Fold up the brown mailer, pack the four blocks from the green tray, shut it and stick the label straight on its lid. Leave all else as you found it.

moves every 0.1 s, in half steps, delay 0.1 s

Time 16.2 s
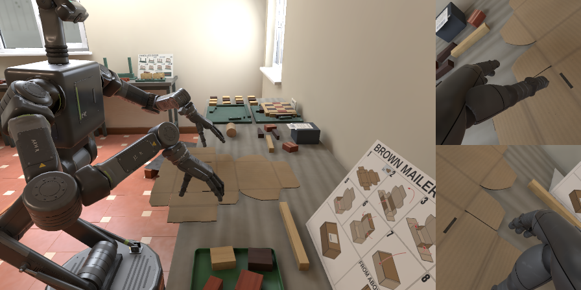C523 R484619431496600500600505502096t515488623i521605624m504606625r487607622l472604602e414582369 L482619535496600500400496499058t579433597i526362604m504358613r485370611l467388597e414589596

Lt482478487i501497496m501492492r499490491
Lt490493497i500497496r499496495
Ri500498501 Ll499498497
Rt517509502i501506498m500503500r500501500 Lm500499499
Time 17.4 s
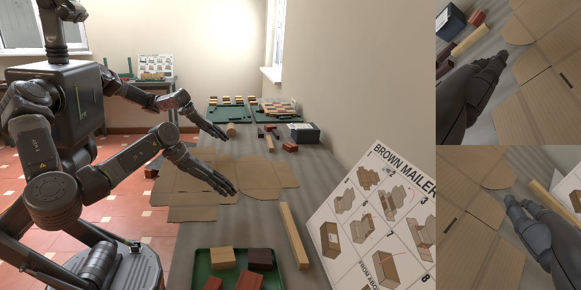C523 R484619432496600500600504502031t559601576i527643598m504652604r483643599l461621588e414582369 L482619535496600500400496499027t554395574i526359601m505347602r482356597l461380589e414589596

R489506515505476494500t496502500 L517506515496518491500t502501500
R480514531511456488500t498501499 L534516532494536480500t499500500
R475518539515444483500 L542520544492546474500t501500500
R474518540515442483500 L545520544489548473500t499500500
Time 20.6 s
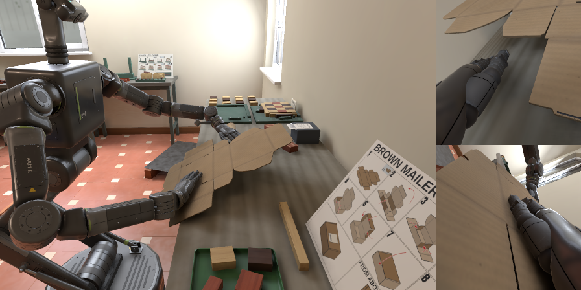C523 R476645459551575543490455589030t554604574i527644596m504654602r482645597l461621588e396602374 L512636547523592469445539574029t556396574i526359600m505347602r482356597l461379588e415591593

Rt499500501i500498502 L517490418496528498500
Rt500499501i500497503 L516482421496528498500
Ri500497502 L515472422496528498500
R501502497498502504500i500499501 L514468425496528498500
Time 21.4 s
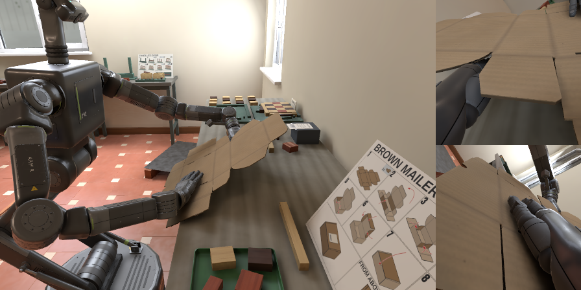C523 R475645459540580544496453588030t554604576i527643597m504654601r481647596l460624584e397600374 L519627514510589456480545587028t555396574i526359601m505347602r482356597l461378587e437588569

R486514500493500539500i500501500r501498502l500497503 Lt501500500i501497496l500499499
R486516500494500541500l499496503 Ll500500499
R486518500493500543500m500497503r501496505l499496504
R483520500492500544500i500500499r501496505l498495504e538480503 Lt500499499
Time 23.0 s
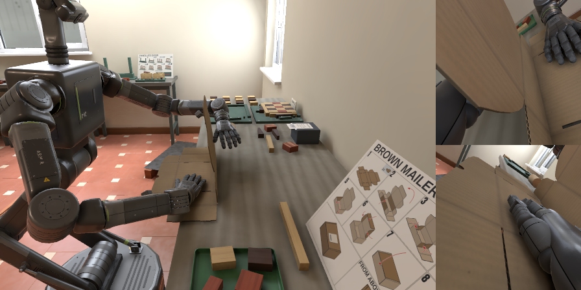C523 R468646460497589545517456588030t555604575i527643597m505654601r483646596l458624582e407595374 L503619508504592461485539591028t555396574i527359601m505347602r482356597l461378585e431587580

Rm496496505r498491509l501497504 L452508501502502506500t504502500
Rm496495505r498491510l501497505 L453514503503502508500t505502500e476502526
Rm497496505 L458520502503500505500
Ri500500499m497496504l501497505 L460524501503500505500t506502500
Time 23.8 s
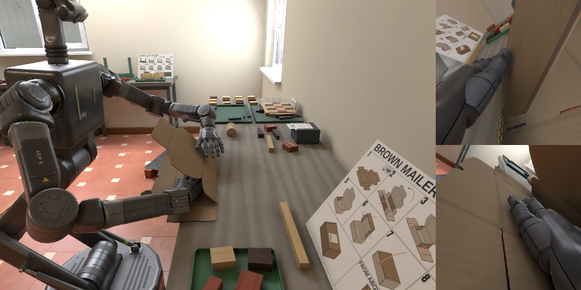C523 R468646460498589545518456588029t555604575i527643596m504652603r483645598l459623585e407595374 L485627509496594465481534592029t559397573i527359601m505347602r482356597l461378585e421591589

Rr498492508l502497504 L486520500t498500502
Rm497497502l502497503 Lt497500503
Rm497497501 Lt497500503
Lt496500503
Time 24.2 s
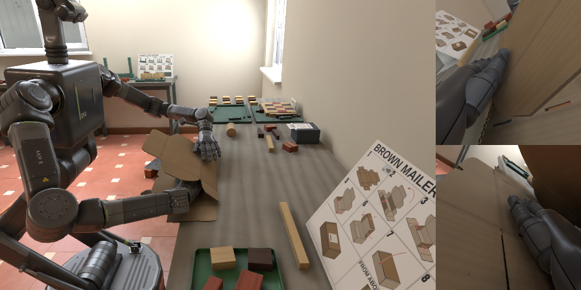C523 R468646460498589545518456588029t555604575i527644597m504652604r483644598l460623586e407595374 L482630509494594465479533592028t557396572i527359600m505347602r482356597l461378585e418592590

Rm497498500r497492507 Lt495501503
Rm498497501l501498502 Lt496501504
Rm499497501
Rm499498500l501498502
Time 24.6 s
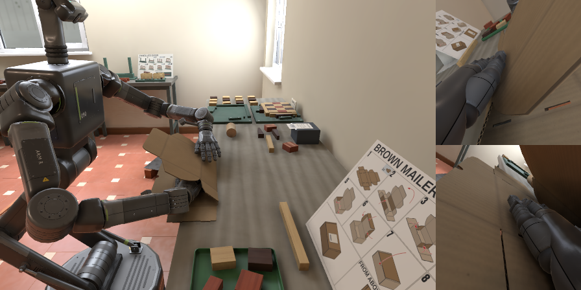C523 R468646460499589545518456588029t555604575i527644597m502652602r483644598l460623586e407595374 L482630509494594465479533592027t551395574i527359600m505347602r482356597l461378585e418592590

Rm500499502l501498501
Rm500500501r497492508l501498501
Rm501500501l500498500
Rm501498503l500499499
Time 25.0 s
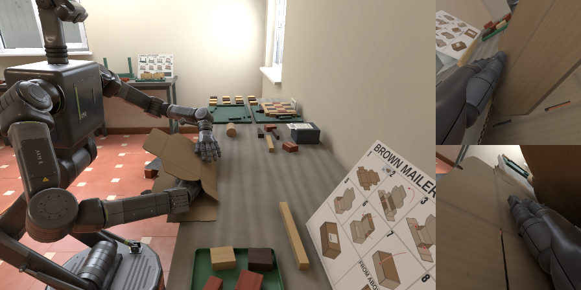C523 R468646460499589545518456588029t555604575i527644597m502652602r483645598l461623585e407595374 L482630509494594465479533592027t551395574i527359600m505347602r482356597l461378585e418592590

Rl500499499
Rm502497504l500500499
Rm502496505l500501498
Rm502497504l500498502
Rm502497504l500497504 Lt501502503
R498512497492500506500r496490510l500498504
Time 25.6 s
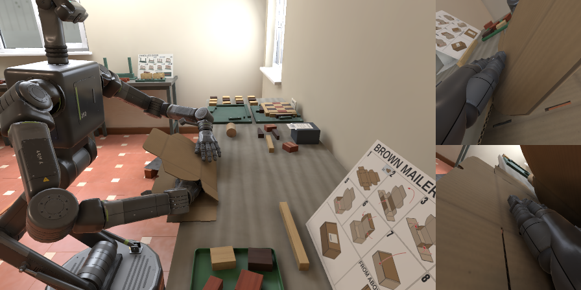C523 R468646459498589545518456588030t555604575i527644597m503653601r483646596l460624582e407595374 L482630509494594465479533592027t551395574i527359600m505347602r482356597l461378585e418592590

Rm502497504
Rr496490511l500498503 Lt500502502
Rl500497503
Rm502497504r497489511l500498503 Lt499501502
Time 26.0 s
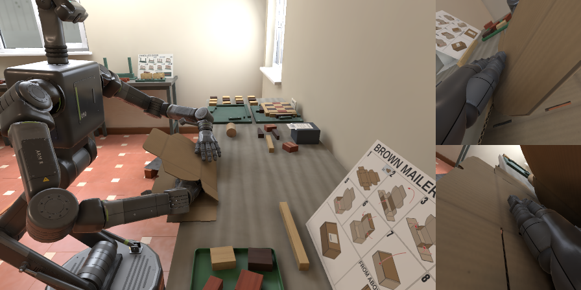C523 R468646459498590545518457588030t555604575i527644597m504654601r482646596l460624583e407595374 L482630509494593465479533592027t550395575i527359600m505347602r482356597l461378585e418592590

Rr496491509l500498503 Lt499501502
Rr496491509 Lt499500502
Rr496490509l500497504
Rm502498503 Lt499501502
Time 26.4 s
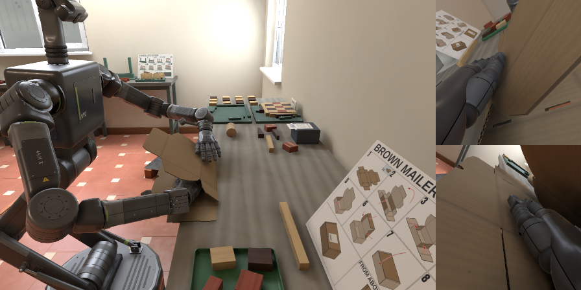C523 R468646459498589545518456588030t555604575i527644597m504654602r482646597l460624584e407595374 L482630509494594465479533592026t549394575i527359600m505347602r482356597l461378585e418592590

Rm502497503r496489510 Lt502502502
Rm501497504l500496504
Rm501496504 Lt504502502
Rm501497503r497489510
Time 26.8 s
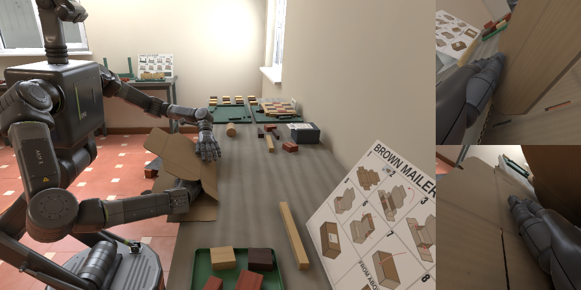C523 R468646459498589545518456588030t555604575i527644597m505654602r482645597l460624584e407595374 L482630509494594465479533592026t548394575i527359600m505347602r482356597l461378585e418592590

Rm501496504 Lt504503501
Rm500498502r497489511 L500504500502502499500
Rr497488511 Lt504502501
Rr497489511 Lt503501502
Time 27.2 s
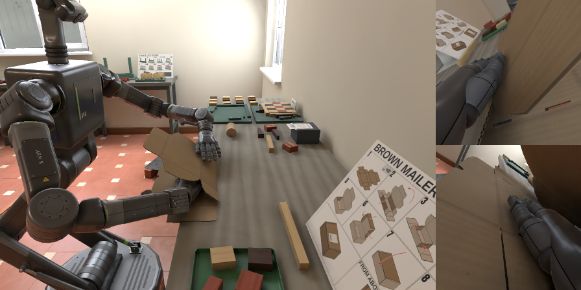C523 R468646460498589545518456588030t555604575i527644597m505653602r482645597l460623585e407595374 L482631509494594465479533592027t548395574i527359600m505347602r482356597l461378585e418592589

Lt503501502
Lt502501501
L500502500t503502501
Rm500498502r497489510 L513486498499502496500t505503501
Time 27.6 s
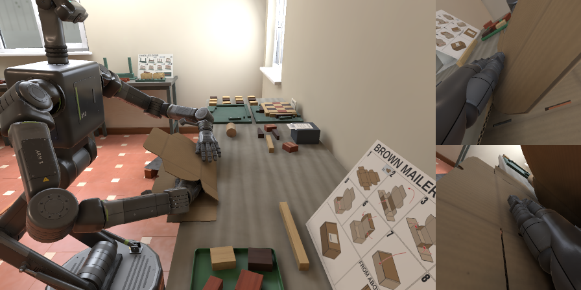C523 R468646460498589545517456588030t555604575i527644597m505653602r482645597l460623585e407595374 L482631509494594465480533592026t548394574i527359600m505347602r482356597l461378585e418592589

L532466497500502493500
Rl500496504 L549454498498502489500
L557456498496502491500t503501501
L559464498496502491500t504501500
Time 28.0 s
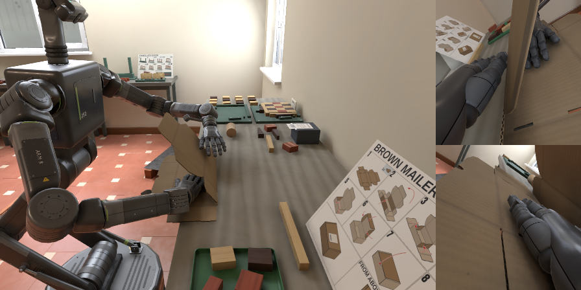C523 R468646460498589545517456588030t555604575i527644597m505653602r482645597l460623585e407595374 L488625509497593465482534592029t552396575i527359600m505347602r482356597l461378585e422591587

Rl500496505 L564470498496500491500t501500500
L566482501494498492500t499499499e535484469
Rm499498502 L565494504494498492500t497498499
Rl500496504 L564508509494496492500t501499499
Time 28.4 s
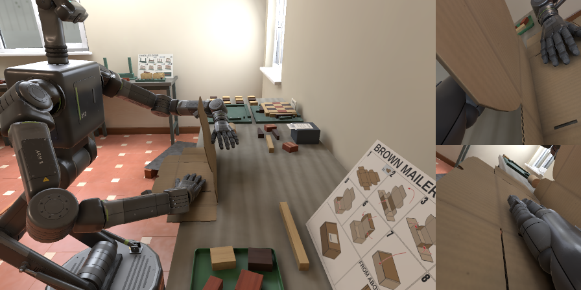C523 R468646460498589545517456588030t555604575i527644597m505653602r482644598l460623585e407595374 L503619509503592461484539591028t553396575i527359600m505347602r482356597l461378585e430588581

Rl500497504 L563518510494494495500t503500499
Rm500499502 L560528517495492496500
Rr497490511 L552538520495492496500
Rl501493507 L535534537496492498500
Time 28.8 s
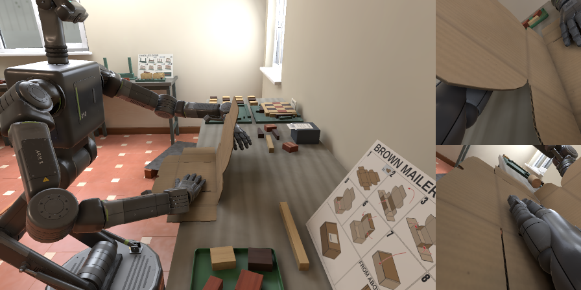C523 R468646459498589545517456588030t555604575i527644597m504654602r482645597l460623585e407595374 L516624512508590457482544588028t555396574i527359600m505347602r482356597l461378585e436586572

Rm499500500 L514520556
Rr497489510l500494506 L502508571
Rm499499500r498486513l500496503 L497506574
Rm500499500r498487512l500497503 L499506573500500500500
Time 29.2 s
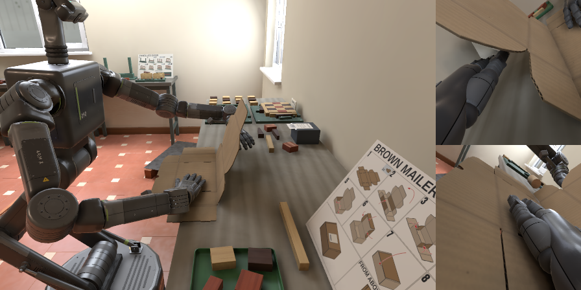C523 R468646459499589545517456588030t555604575i527644597m504654602r482644598l460622586e407595374 L519628523510589456480545587028t556396574i527359600m505347602r482356597l461378585e437585570

Rm500500499r497490510 L501508572
Rm501500500l500496503 L499504549
Rl500497503
Rr498488511l500496504 L499500503
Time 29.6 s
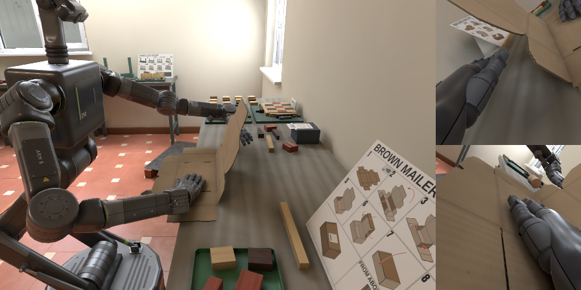C523 R468646459498589545517456588030t555604575i527644597m504654601r482645598l460623585e407595374 L519629535510589456480545587028t556396574i527359600m505347602r482356597l461378585e438583572

Rm500499501r498488511l500497503 L500500500
Rr498488510l500497504
Rm500499501r498490509 L494500509503498501500
Rm500499502 L473508535515494504500e460512559
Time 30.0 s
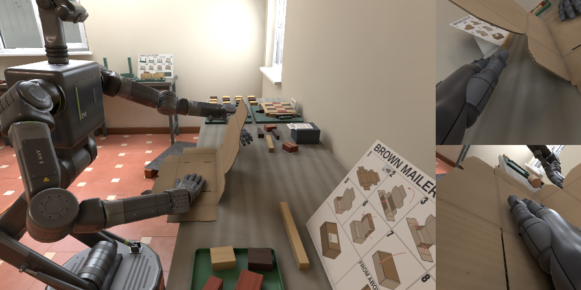C523 R468646460498589545517456588030t555604575i527644597m504653601r482645597l460623584e407595374 L519629536510589456480545587028t556396574i527359600m505347602r482356597l461378585e438582572

Rr498489510l500496505 L451516560524490508500
Rr498489511l500495505 L439518571527488508500
Rr498488511 L437520557526488506500
Rm500499501r498489511 L435526518521490505500
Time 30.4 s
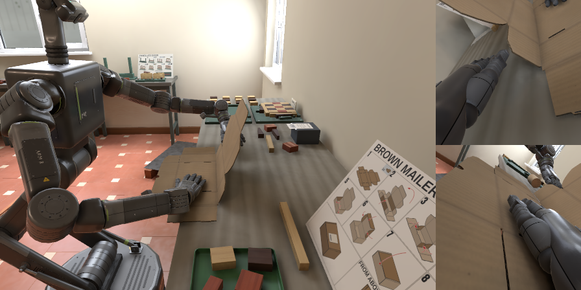C523 R468646460498590545518456588030t555604575i527644597m504654602r482645597l460623585e407595374 L509633548508596473472529591028t556396574i527359600m505347602r482356597l461378585e427585587

Rr498489511 L431524487512496504500
Rr498488511l500495505 L429502488507502503500
Rr498489511 L431480501504506502500
L431470494503508501500e456474545
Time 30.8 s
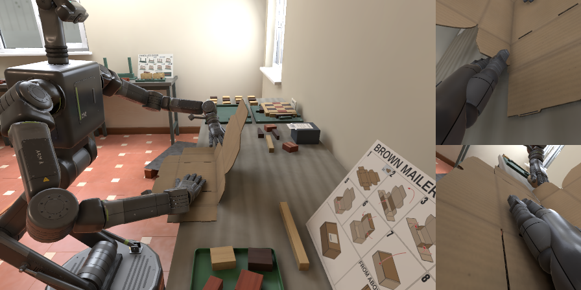C523 R468646460498589545518456588030t555604575i527644597m504654602r482645597l460623585e407595374 L496636548507598481469520593028t556396574i527359600m505347602r482356597l461378585e414586598

Rm500499501l501495506 L431470477503508501500
L435474462504498502500
L437482451504486502500i502497496
Rl501495505 L443486445504478502500i502497495
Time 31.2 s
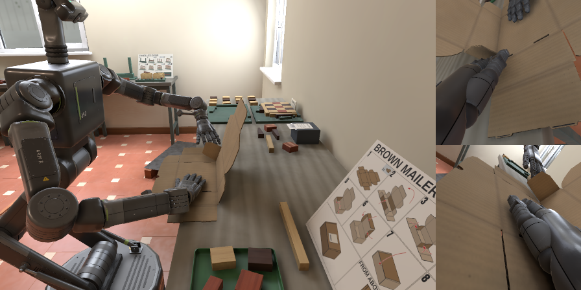C523 R468646459498589545518456588030t555604575i527644597m504653602r482645598l460623585e407594374 L480630543505599485469516594028t556396574i525359600m505347602r482356597l461378585e405581606

Rr499490510 L450490437502474503500i502497495
L462492429502472503500i501496495
L476492422504470502500
Rr499490509l501496505 L490496417504466502500i500497496m501499499
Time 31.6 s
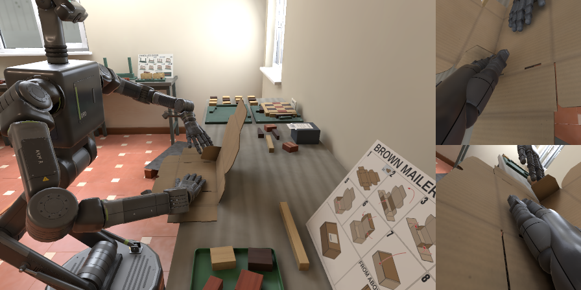C523 R468646460499589545518456588030t555604575i527644597m504653602r482645598l460622585e407594374 L471629532506599488454514587028t556396574i527358599m504347603r482356597l461378585e400579610

L505502419505464504500m501499499
L520512423506464505500m501499499
Rl501496504 L525510444505472504500
L511498498500498500500i500498498
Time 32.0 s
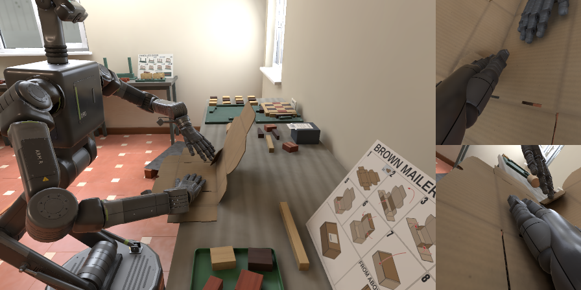C523 R468646459498589545518456588030t555604575i527644597m504653602r482644598l460623585e407594374 L472630514506600494431509572029t556396574i527357598m505346602r482356597l461378585e408588601

L493484551497524495500
Rl500495505 L491482579494534495500i500498497
L502486581492536496500m499500500
L519492581493534497500i500501500m499501500
